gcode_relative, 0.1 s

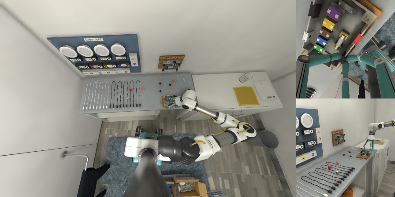R 416 -177 38, -1 32 -95, -98 -17 -5, 9, tips 0 -17 199, 5 5 198, -8 5 199. Base. Camera 106 3 1042, 34 4 -94, 10 -99 0

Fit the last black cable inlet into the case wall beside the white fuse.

G91 G1 X0.7 Y1.6 Z5.6 A0.0 B0.3 C-0.5 S11.4
M100 (thumb) 0.0 -1.9 0.1
M100 (index) 2.8 1.1 0.0
M100 (middle) -3.5 1.9 0.1
